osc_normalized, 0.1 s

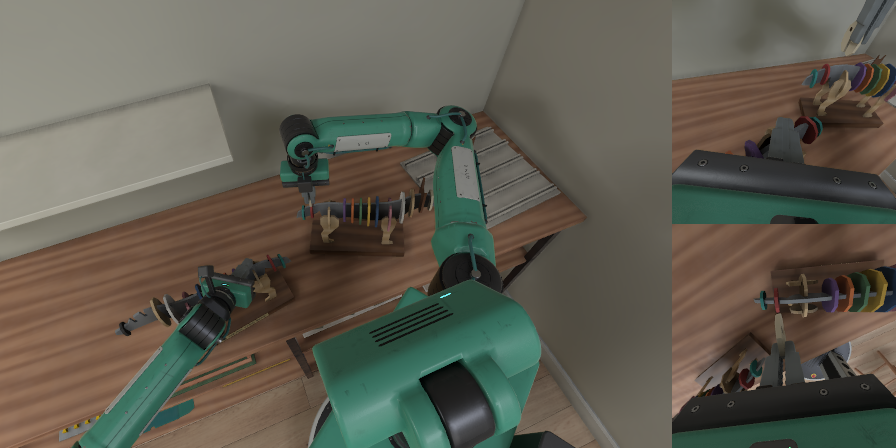R 496 -327 282, -1 0 -100, -80 -60 1, 5. L 538 -111 213, 32 -85 -41, -93 -36 1, 0. Base. Camera 102 73 994, 34 -43 -83, -82 -57 -4

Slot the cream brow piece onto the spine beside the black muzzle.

[0.067, 0.133, 0.022, 0.003, 0.001, 0.024, 1.00, 0.001, 0.002, 0.000, 0.000, 0.000, 0.000, 0.99, 0.000, 0.000, 0.000]
